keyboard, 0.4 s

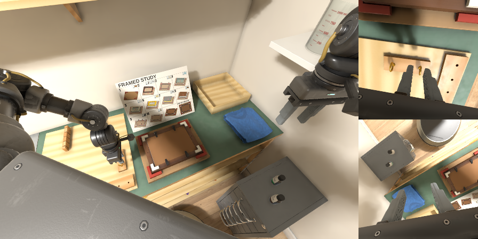R 296 307 243, 0 100 0, -100 0 -8, 50. L -281 686 297, 0 100 0, 26 0 -96, 21. Base. Head 20 52. Camera 769, 0 79 62, 100 0 0

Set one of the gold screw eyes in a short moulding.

L> a8 f11 s9 q4
